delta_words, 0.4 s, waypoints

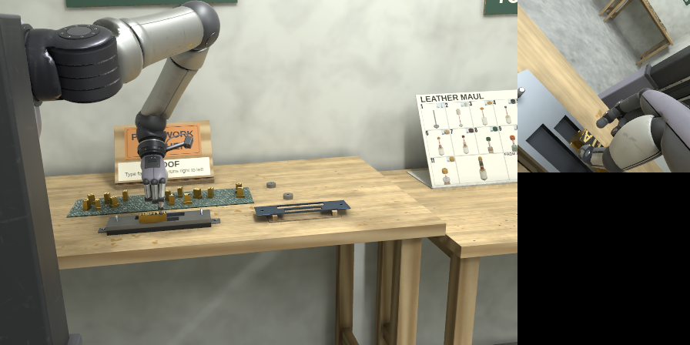R -230 385 1081, 1 100 -2, 13 -2 -99, 16, tips 13 19 104, 13 59 105, 5 36 62, -8 34 55. Base. Camera 435, -1 28 96, 100 3 0

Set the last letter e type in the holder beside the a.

R left 75 up 12 away 73 cw 25 open 1t500500500i500500500m500500500r500500500
